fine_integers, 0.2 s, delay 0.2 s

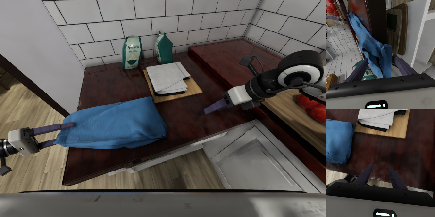R 433 -218 956, 31 27 -91, 35 -92 -15, 60. L 387 443 842, 56 -72 -41, -14 41 -90, 94. Base. Head 0 52. Camera 145 0 1323, 62 0 -78, 0 -100 0
43268,-21762,95607,-28371,-4825,-5205,6023,38690,44332,84247,-5987,22565,-13818,9419,0,0,0,1,9000

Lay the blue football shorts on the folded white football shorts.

43719,-22667,95619,-28387,-4117,-5050,6023,39107,43784,83940,-5990,22568,-13806,9419,-5,3,-1,18,8998
